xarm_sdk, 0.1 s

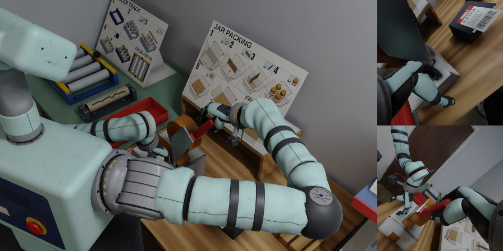R 380 -213 349, 9 38 -92, 35 86 38, 17, tips 14 26 104, 15 55 107, 3 55 106. L 332 -63 139, -33 15 -93, -85 39 36, 56, tips 13 -5 105, 17 -73 105, 3 -74 105. Base. Camera -361 -507 1084, 67 31 -68, 43 -90 0
right.set_servo_cartesian([380.0, -213.4, 349.4, 157.5, -3.2, 159.1])
right.set_gripper_position(174)
right.move_thumb(13.8, 25.6, 104.3)
right.move_index(15.3, 54.8, 106.7)
right.move_middle(3.4, 54.6, 105.6)
left.set_servo_cartesian([331.9, -63.2, 139.0, 158.8, 0.0, -114.6])
left.set_gripper_position(594)
left.move_thumb(12.8, -4.7, 104.6)
left.move_index(17.3, -73.3, 105.2)
left.move_middle(3.4, -73.9, 104.8)
base.move(0.0, 0.0, 0.0)

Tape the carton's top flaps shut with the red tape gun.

right.set_servo_cartesian([376.5, -221.4, 347.8, 158.2, -3.5, 159.1])
right.set_gripper_position(20)
right.move_thumb(19.4, 58.5, 88.3)
right.move_index(17.0, 27.6, 95.7)
right.move_middle(4.0, 41.4, 100.0)
left.set_servo_cartesian([332.1, -63.2, 138.9, 158.8, 0.0, -114.6])
left.set_gripper_position(593)
left.move_thumb(12.6, -4.4, 104.6)
left.move_index(17.3, -72.9, 105.2)
left.move_middle(3.4, -74.0, 104.8)
base.move(-0.1, 0.0, 0.0)
